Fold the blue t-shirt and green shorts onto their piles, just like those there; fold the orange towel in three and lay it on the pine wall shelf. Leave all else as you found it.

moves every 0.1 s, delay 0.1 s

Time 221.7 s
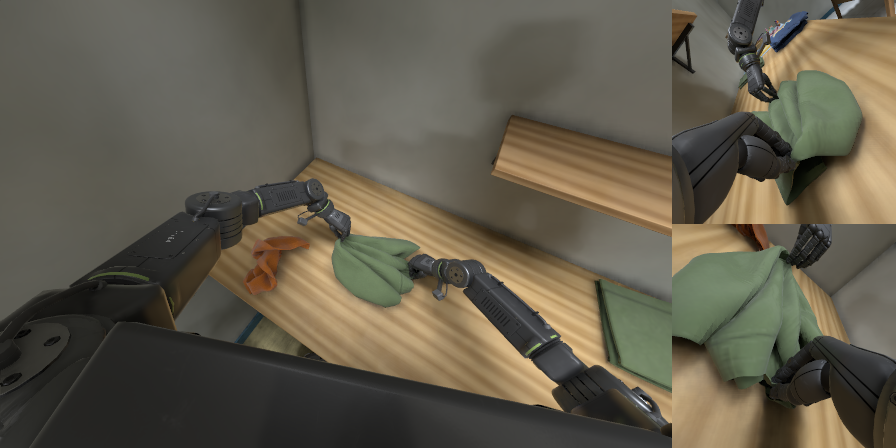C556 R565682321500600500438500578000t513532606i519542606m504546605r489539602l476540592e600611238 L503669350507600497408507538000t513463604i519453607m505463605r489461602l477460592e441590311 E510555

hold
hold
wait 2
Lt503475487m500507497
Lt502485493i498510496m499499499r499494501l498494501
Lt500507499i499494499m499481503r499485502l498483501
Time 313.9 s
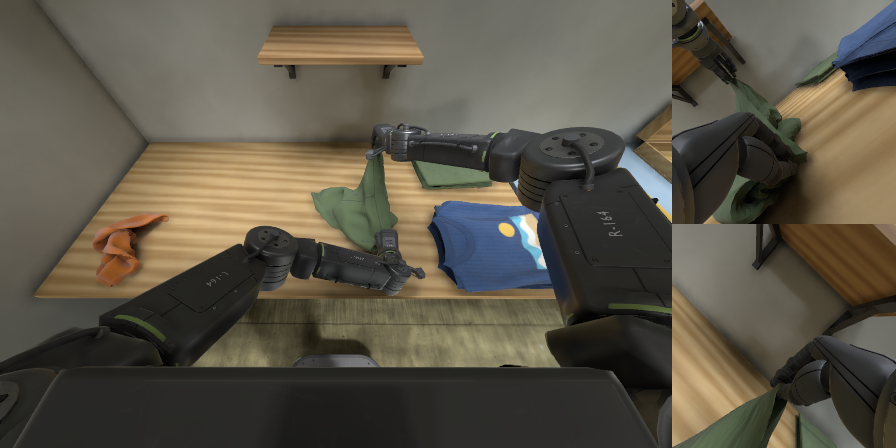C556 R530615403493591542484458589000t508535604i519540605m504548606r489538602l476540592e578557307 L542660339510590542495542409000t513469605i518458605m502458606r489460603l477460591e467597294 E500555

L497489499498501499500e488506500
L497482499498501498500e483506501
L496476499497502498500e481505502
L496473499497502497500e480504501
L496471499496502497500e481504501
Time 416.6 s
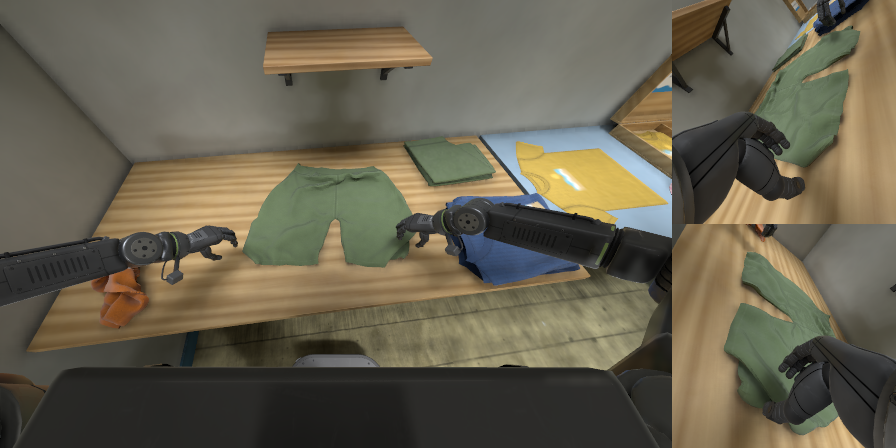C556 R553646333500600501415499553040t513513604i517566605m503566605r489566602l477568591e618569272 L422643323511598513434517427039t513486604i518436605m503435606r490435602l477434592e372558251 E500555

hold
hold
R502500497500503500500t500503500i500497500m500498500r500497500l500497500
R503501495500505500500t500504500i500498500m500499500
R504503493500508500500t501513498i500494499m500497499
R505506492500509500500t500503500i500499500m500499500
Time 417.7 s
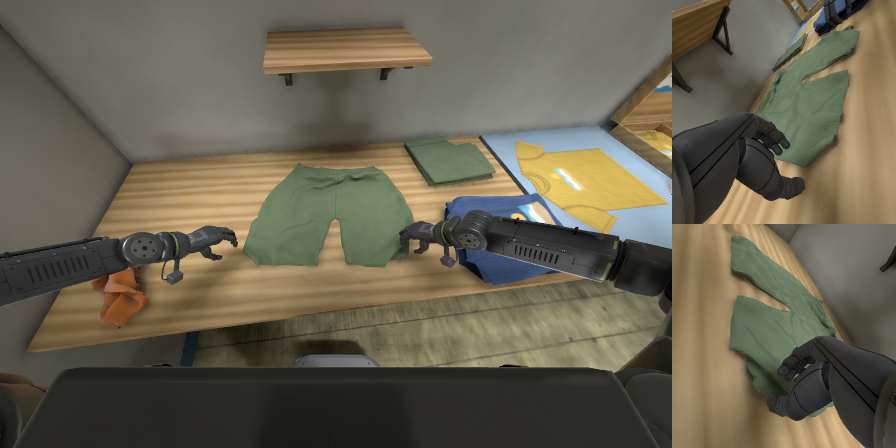C556 R555650329500600500426500567030t512519604i517561605m503562605r489563602l477565591e619570268 L422643323511598513434517427039t513486604i518436605m503435606r490435602l477434592e372558251 E500555

R501520497500507500500
R501521498
R500521499
R500515499
hold
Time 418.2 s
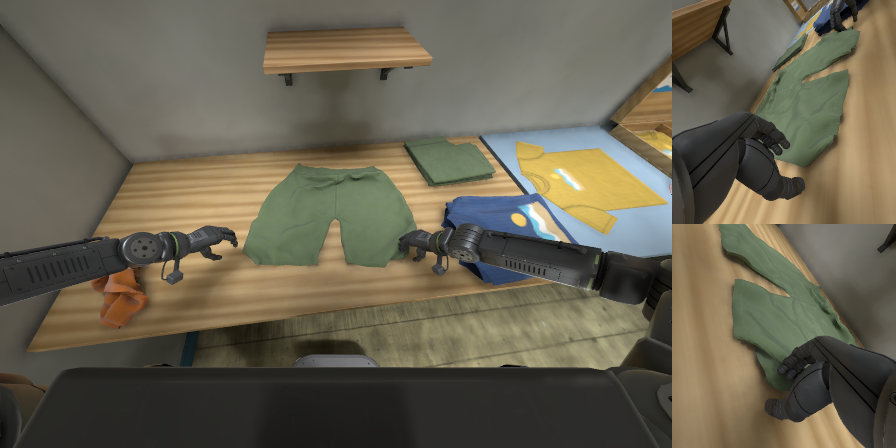C556 R556659328500600499432500574033t512517605i517562606m503562605r489563602l477565591e618576268 L422643323511598513434517427039t513486604i518436605m503435606r490435602l477434592e372558251 E500555

hold
R501502499i501502500
hold
Rm500501500
Rt500506500i500496500m500495500r500495500l500494500
R500502499
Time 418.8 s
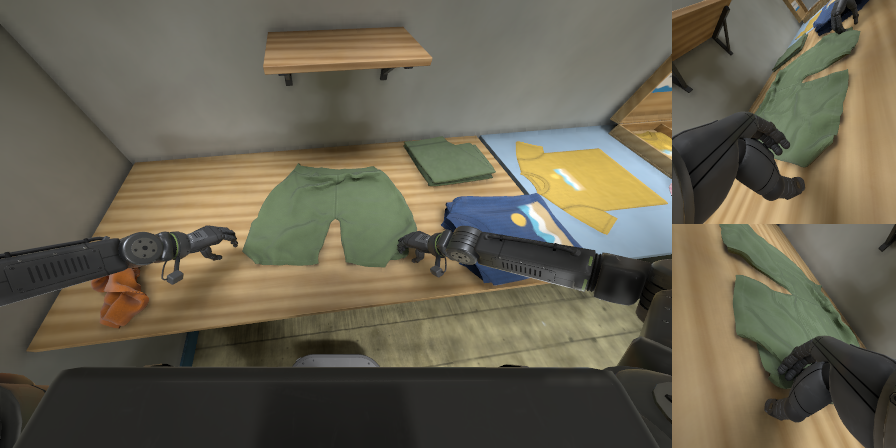C556 R555660328500600500432500574033t512517605i518562605m503562605r489563602l477565591e618577268 L422643324511598513434517427039t513486604i518436605m503435606r490435602l477434592e372558251 E500555

R500502500i500496500m500495500r500495500l500494500
R500502500t500505500i500496500m500495500r500495500l500495500
Rt500504500i500496500m500495500r500495500l500495500
R500502499t500504500i500496500m500495500r500495500l500495500
R500502499t500505500i500496500m500495500r500495500l500495500
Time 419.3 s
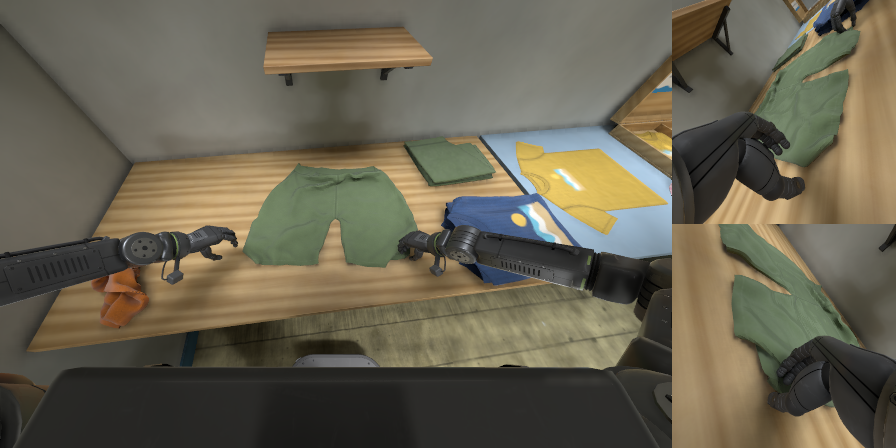C556 R555660329500600500432500574018t512525605i518556605m503554605r489554602l476555591e617577269 L422643324511598513434517427039t513486604i518436605m503435606r490435602l477434592e372558251 E500555

R500502500t500505500i500496500m500495500r500495500l501495500
R500502500t500505500i500496500m500495500r500495500l501495500
Rt500505500i500496500m500495500r500495500l500495500
R500502499t500505500i500496501m500495500r500495500l500496500
R500502499t500506500i500496501m500494500r500494500l500495500
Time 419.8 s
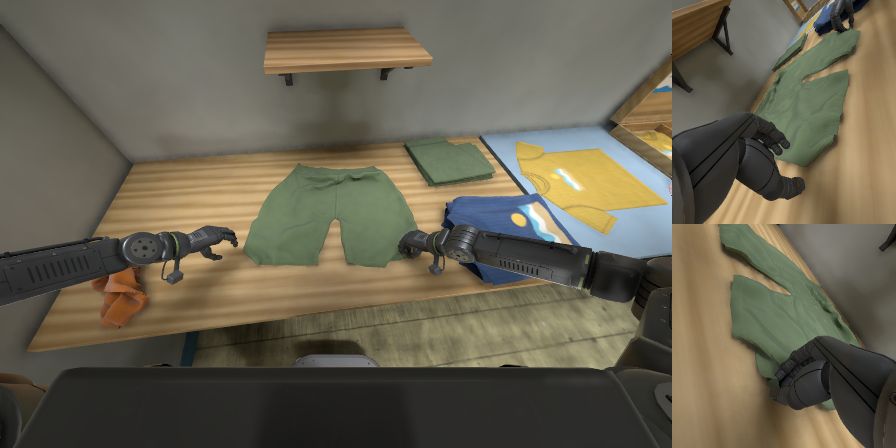C556 R555660329500600500432500574006t512531605i518551605m503547606r489547602l477548592e617577269 L422643324511598513434517427039t513486604i518436605m503435606r490435602l477434592e372558251 E500555

R499502499t500507500i500495500m500494500r500494500l500495500
Rt500509499i500492499m500494499r500494500l500495500
R500503499t500506498i500492499m500494499r500495499l500496500
Rt501512497i500495499m500497499
Rt503525492i499490496m501495497
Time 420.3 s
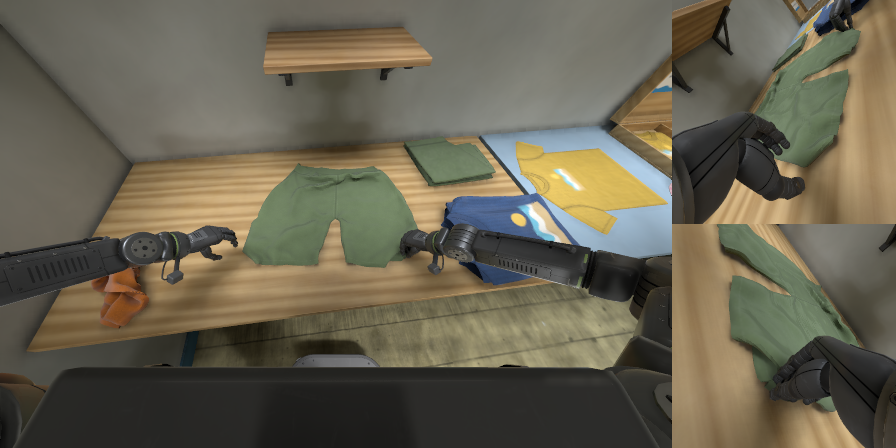C556 R554660330500600500432500574001t512530607i518546607m503541606r489539602l476541592e617577270 L422643324511598513434517427039t513486604i518436605m503435606r490435602l477434592e372558251 E500555

Rt504535486i499486493m501492495
R501502499t505538483i499485492m501491495
hold
hold
hold
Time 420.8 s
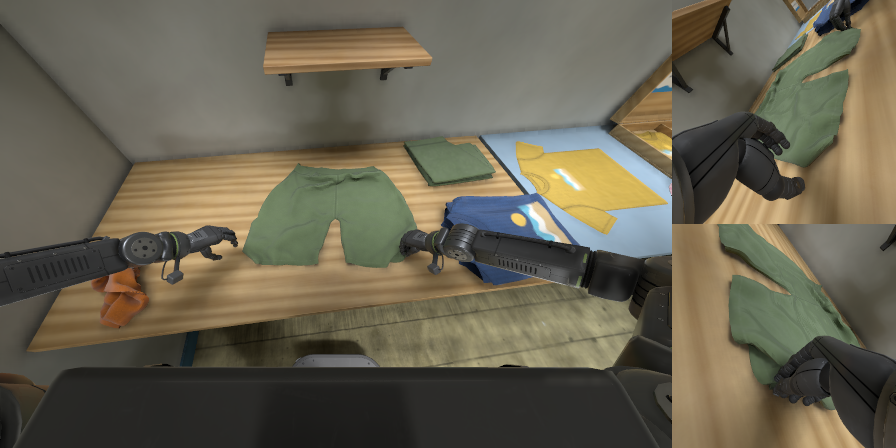C556 R554660330500600500432500574000t511537605i516547606m503537604r489538602l477540592e617577270 L422643324511598513434517427039t513486604i518436605m503435606r490435602l477434592e372558251 E500555

hold
R501497496502500501500
R502493493503500502500
R503489490504500503500
R505487488504500504500t506531485
R506488486505500505500
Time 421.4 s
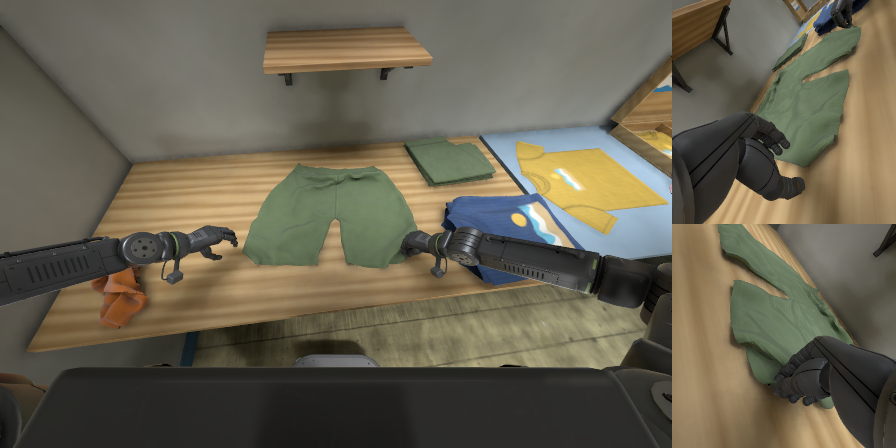C556 R555658328498600503433496574000t511538605i516548606m503537604r489538602l477540592e618576267 L422643323511599513434517427039t513486604i518436605m503435606r490435602l477434592e372558251 E500555

R506490485505500505500
R506493484506500505500
R506496483506500505500
R507499481506500505500
R508502480505499505500
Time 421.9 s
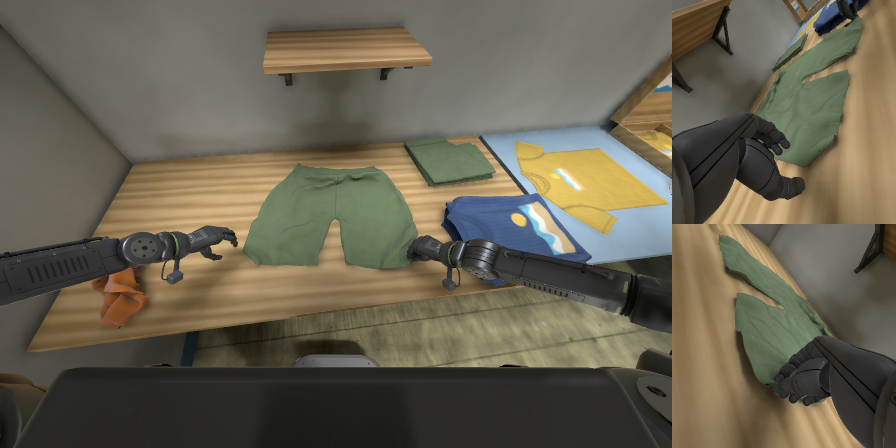C556 R557655322491599511433486573000t511538605i516548606m503537604r489538602l477540592e622574258 L422643323511598513434517427039t513486604i518436605m503435606r490435602l477434592e372558251 E500555

R507505481505499505500
R507507482505500505500
R506508484504500504500
R507508485504500503500
R505506490
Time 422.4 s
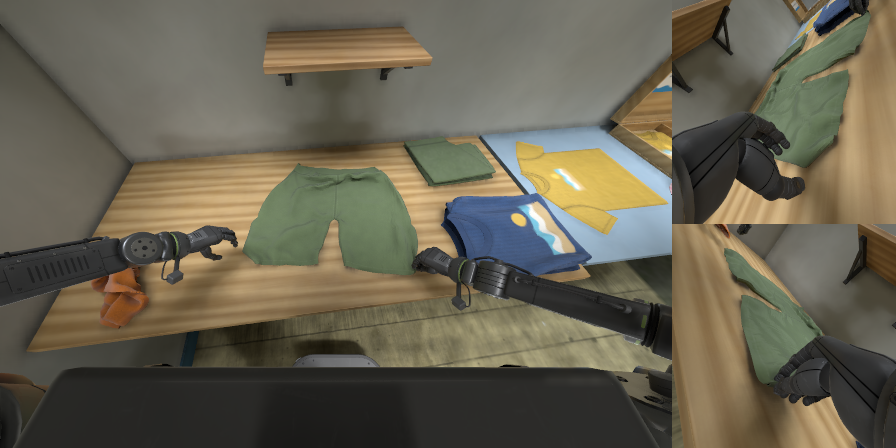C556 R560657315484597518434476572000t511538605i516548606m503537604r489538602l477540592e624576249 L422643323511598513434517427039t513486604i518436605m503435606r490435602l477434592e372558251 E500555

hold
hold
hold
hold
hold
R501499497t505525489i501484494m501498499r500503501l499502501 L504499501500499500500t500504500i500496500m500496500r500496500l500496500
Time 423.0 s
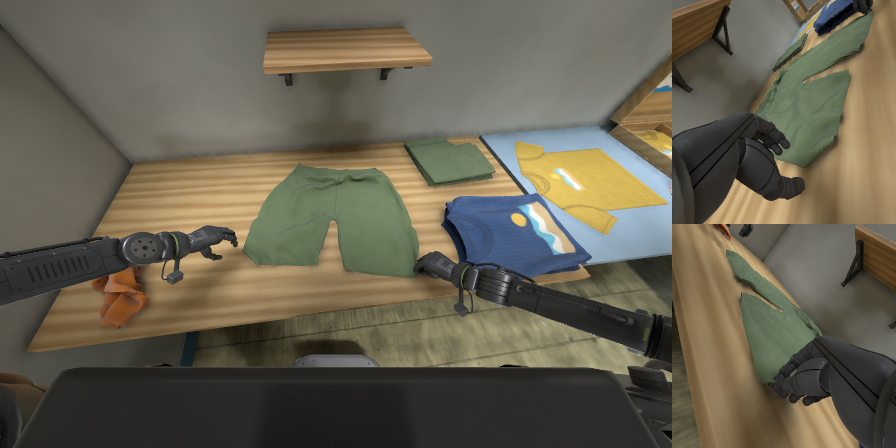C556 R561658314483597519434474571000t511538605i516548606m503537604r489538602l477540592e624577246 L422643324511599513434517427039t513486604i518436605m503435606r490435602l477434592e372558251 E500555

R502499497t503506497i502498498m500510501r499511502l497511502 L508498504499498500500
R502499496t501482501i501514500m500525503r499522502l499524501 L512498506499497500500t500503500e503496515
R502499496t500471500i499519499m500528501r499525501l501525500 L514497508499497500500e504497516
R502499496t500468499i498520498m501523500r501517499 L515497508499497501500e504503512
R502498497t500483499i499510499l501510498 L516497509499496501500e503506509
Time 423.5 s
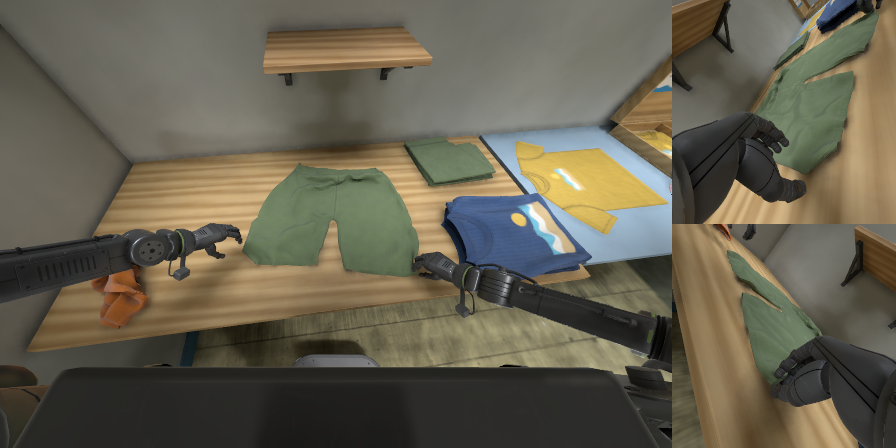C556 R561658313483597519434474571020t513526606i518559606m502558606r488558604l475561594e625577245 L425643325511599512436516425046t513490604i518432605m503431606r490431602l477430592e373557255 E500555

R502498497i500503500m501504500r501505498l501505499 L516497509500495501500
R503498496m500501500 L516497511500494500500
R503499496i500499500 L516497511500494500500
R503499496t500501500 L517497511499495501500
R502499497 L519497512499495501500
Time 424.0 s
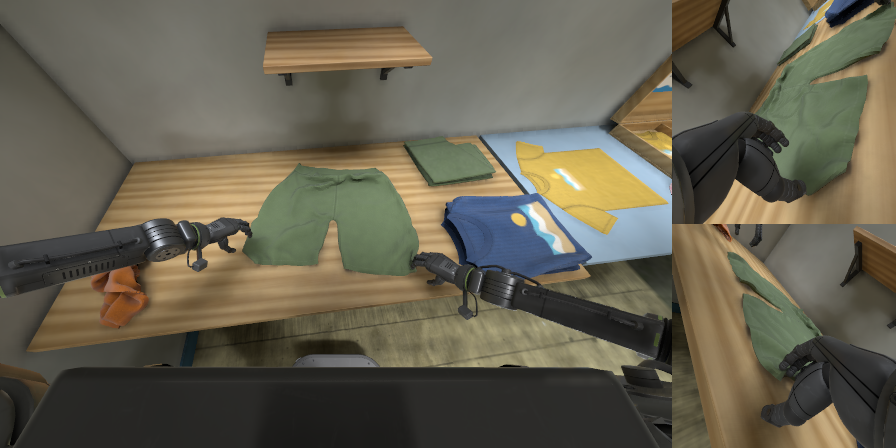C556 R562657312483597519435474571047t513509605i518569605m503569605r489568602l476571592e625576244 L432642330509599511440515421046t513490604i518432605m503431606r490431602l477430592e374561259 E500555

R502499497 L520497512499495501500
R502498496 L520498512499494500500
R502498496 L520498512499494501500
R502498496 L521498513499494501500
R502497496 L522498513499494501500
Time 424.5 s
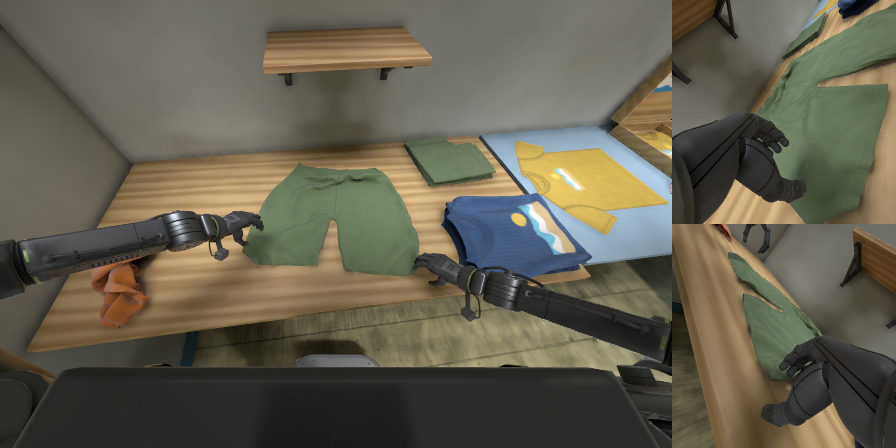C556 R563657311483597519434474571046t513510605i518569605m503569605r489569602l476571592e625575243 L440641335507599510447512416046t513490604i518432605m503431606r490431602l477430592e377565265 E500555

R502488497500500501500 L522498514499494501500
R501478498 L522498513499494501500
R500470499 L522498513499494501500
R499468499 L522498514499494501500
R500474499500502500500 L522499514499494501500
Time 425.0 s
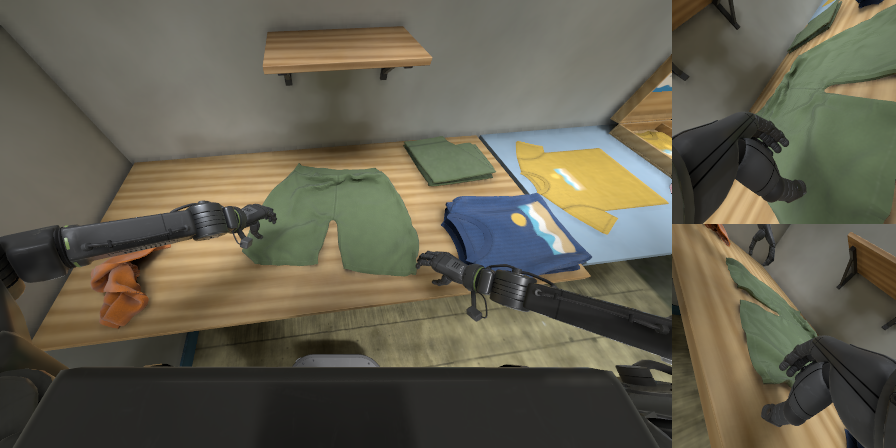C556 R564651310482597519435474571046t513510605i518569605m503569605r489569602l476571592e627570242 L449640341505600508454510412046t513490604i518432605m503431606r490431602l477430592e382569274 E500555

R500483499499503499500 L523499514499494501500
R500491502498505499500 L523500514499494501500
R499495505498507499500 L523500514499494500500
R500498510498508499500 L522500514499494500500e520506521
R500498514498509499500 L522500513499495500500e521504521
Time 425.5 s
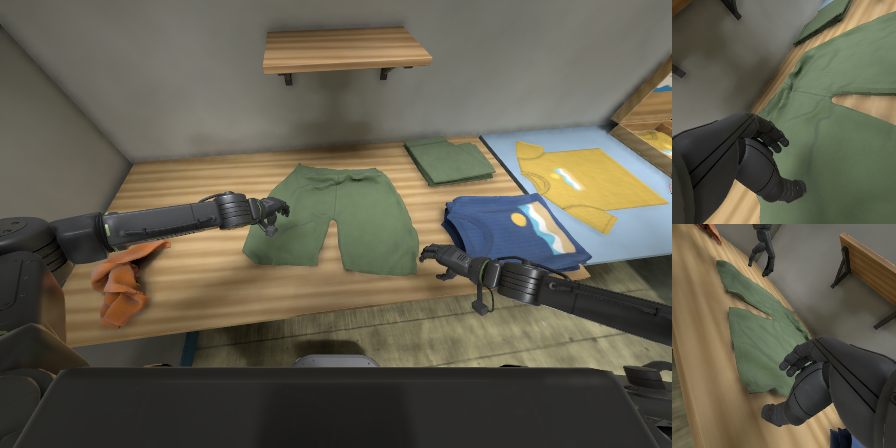C556 R564644311484597518438476575046t513510605i517569605m503569605r489569602l476571592e628565242 L458640347503600507462507408046t513490604i518432605m503431606r490431602l477430592e389572282 E500555

R500498520497509499500 L522500513499495501500
R500498525497510498500 L522500513499495501500
R500499531497510498500 L521500513499494501500
R501498537498510498500 L521500513499494500500
R501498542498510498500e490520525 L520500513499495500500
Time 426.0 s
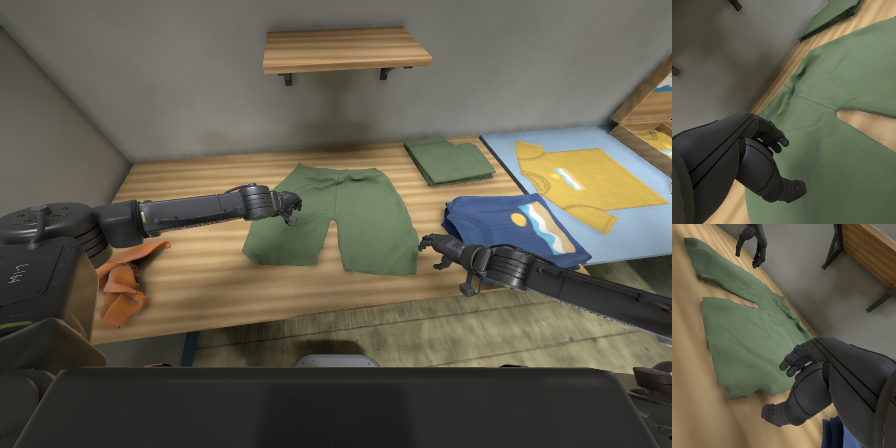C556 R564644320489598516449480583046t513510605i517569605m503569605r489569602l476571592e626570245 L468641353502600505469505405046t513490604i518432605m503431606r490431602l477430592e398575291 E500555

R501498546498510498500 L519500513499495500500
R501498550497510498500 L519501512499495500500
R501498553497510499500 L518501511499495500500
R501498555498509499500 L518501510499496500500
R501498556498509499500 L517501510499496500500
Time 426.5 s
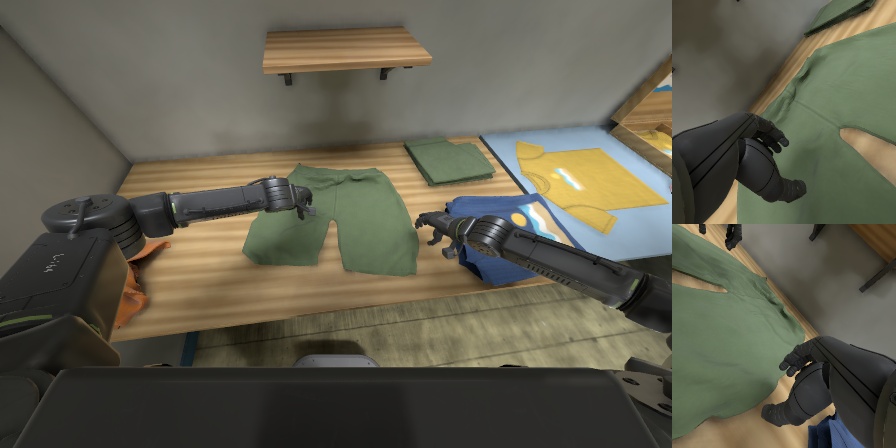C556 R565643339493599513461485591046t513510605i517569605m503569605r489569602l476571592e621579257 L476641359501600503477503403046t513490604i518432605m503431606r490431602l477430592e407577296 E500555

R502498557498509498500 L516501510499496500500
R502498557498509498500 L515501509499496501500e521500511
R502498556499508498500 L514501508499496501500
R501498554499507498500 L514501508499496500500
R502498551499507498500e467502539 L513501508
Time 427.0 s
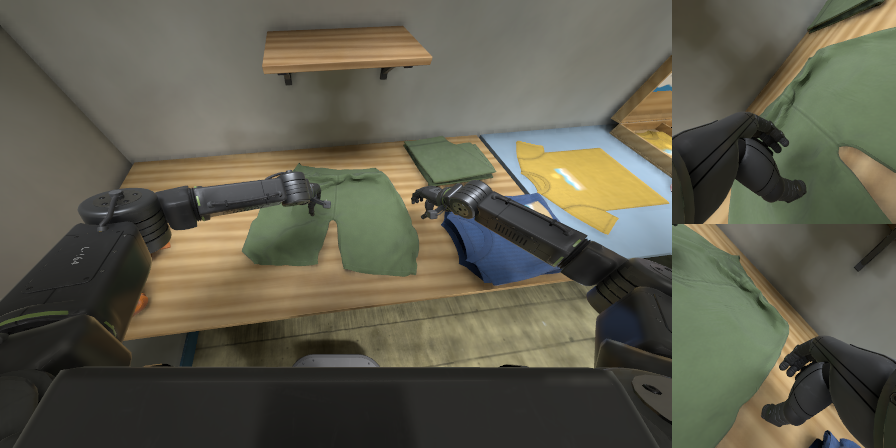C556 R566643363496599510472490595046t513510605i517569605m503569605r489569602l476571592e610585273 L483642363500600501482501402046t513490604i518432605m503431606r490431602l477430592e416577301 E500555

R501498546499506499500 L511501507500497500500
R501498531500504499500
R500499516 L503500501
hold
hold
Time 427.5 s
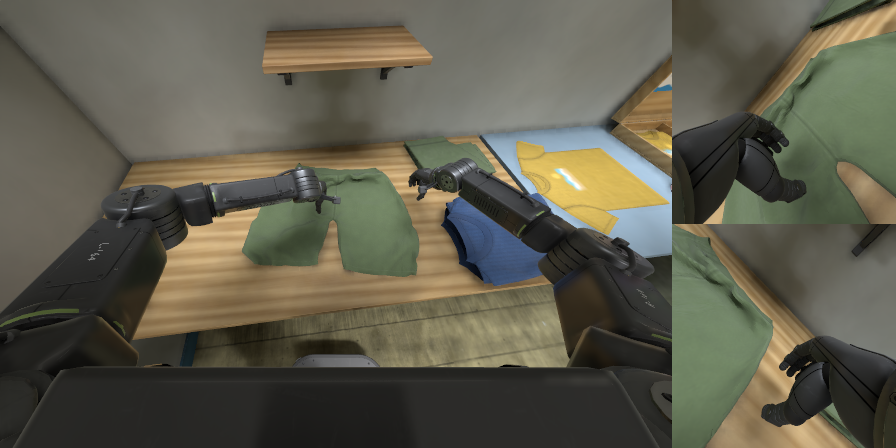C556 R566643380498600508479492597046t513510605i517569605m503569605r489569602l476571592e600585285 L487643365500600500486500401046t513490604i518432605m503431606r490431602l477430592e422578302 E500555

hold
hold
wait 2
R499499499 L499499500
hold
hold
